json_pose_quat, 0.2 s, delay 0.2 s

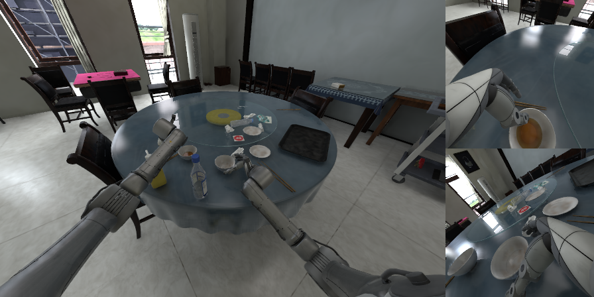R 711 -182 57, 54 71 -45, 77 -63 -7, 104, tips 7 -23 126, 25 126 127, 7 125 128, -11 126 123. L 887 103 99, 39 -47 -79, -45 -85 28, 23, tips 14 -23 134, 16 -78 135, 7 -47 80, -11 -44 71. Camera 141 -19 601, 78 -17 -60, -21 -98 0
{"right": {"position": [0.711, -0.182, 0.057], "rotation": [0.252, -0.777, -0.347, -0.462], "gripper": 0.104, "thumb": [0.007, -0.023, 0.126], "index": [0.025, 0.126, 0.127], "middle": [0.007, 0.125, 0.128], "ring": [-0.011, 0.126, 0.123]}, "left": {"position": [0.887, 0.103, 0.099], "rotation": [0.202, 0.927, -0.188, 0.253], "gripper": 0.023, "thumb": [0.014, -0.023, 0.134], "index": [0.016, -0.078, 0.135], "middle": [0.007, -0.047, 0.080], "ring": [-0.011, -0.044, 0.071]}}

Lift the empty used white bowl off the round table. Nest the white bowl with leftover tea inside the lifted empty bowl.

{"right": {"position": [0.715, -0.178, 0.054], "rotation": [0.252, -0.777, -0.346, -0.461], "thumb": [0.007, -0.021, 0.127], "index": [0.025, 0.122, 0.128], "middle": [0.007, 0.124, 0.128], "ring": [-0.011, 0.121, 0.126]}, "left": {"position": [0.888, 0.100, 0.088], "rotation": [0.201, 0.928, -0.187, 0.254], "gripper": 0.016, "thumb": [0.015, -0.029, 0.134], "index": [0.016, -0.074, 0.135], "ring": [-0.011, -0.043, 0.071]}}
